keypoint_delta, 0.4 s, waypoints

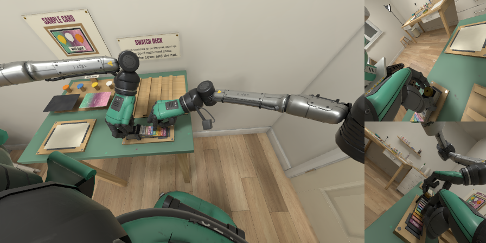R -123 410 256, -50 86 -8, -85 -51 -16, 0, tips 21 44 80, 17 51 125, 6 44 74, -10 40 66, -22 39 60. L -218 383 246, 0 100 1, 47 0 88, 28, tips 17 -24 125, 23 -67 125, 7 -68 125, -10 -41 62, -21 -39 58. Base. Head 23 47. Camera 1244, -5 82 56, 100 7 0

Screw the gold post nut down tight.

R497502499501500501501500501t500500500i498509501m500500500r500500500l500499499 L498501499464499492540500509t497493499i500504500m500505500r500501504l500500502 B500500500
